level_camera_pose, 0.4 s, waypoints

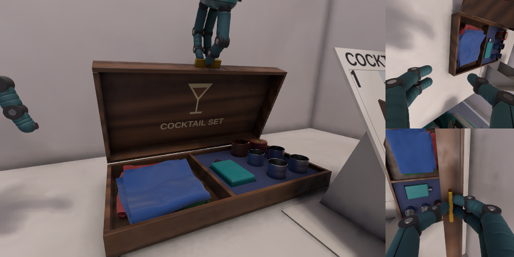R 31 -48 408, -13 93 34, -37 -37 85, 4, tips 0 -9 143, 12 12 145, -12 12 145. L -245 75 219, 56 79 23, 73 -61 31, 59, tips 0 39 145, 12 -38 147, -12 -37 147. Base. Head -14 14. Camera 225, 0 25 97, 100 0 0
R508488352487593534463463585004t500500500i500500500m500500500 L439519305556579523573439531059t500500500i500500500m500500500 B500500500 E500500

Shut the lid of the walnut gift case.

R510490346483589542464454582000t500505498i500496499m500495498 L439519305556579523573439531060
